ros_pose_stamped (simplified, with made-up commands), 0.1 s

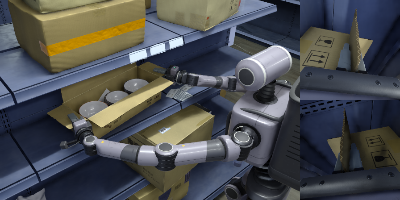R 656 -17 135, 98 21 0, 0 1 -100, 7. L 693 538 134, 94 -33 1, 0 2 100, 7. Camera -209 1159 941, 50 -65 -56, -79 -61 1
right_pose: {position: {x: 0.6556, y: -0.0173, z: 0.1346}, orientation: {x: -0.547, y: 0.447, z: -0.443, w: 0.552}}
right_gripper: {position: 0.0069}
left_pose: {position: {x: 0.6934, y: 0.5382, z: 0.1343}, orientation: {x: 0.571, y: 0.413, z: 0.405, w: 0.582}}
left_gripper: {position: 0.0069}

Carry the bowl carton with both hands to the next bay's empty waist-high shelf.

right_pose: {position: {x: 0.6548, y: -0.0179, z: 0.1354}, orientation: {x: -0.545, y: 0.448, z: -0.442, w: 0.554}}
right_gripper: {position: 0.0299}
left_pose: {position: {x: 0.6926, y: 0.5376, z: 0.1357}, orientation: {x: 0.569, y: 0.414, z: 0.404, w: 0.585}}
left_gripper: {position: 0.0287}
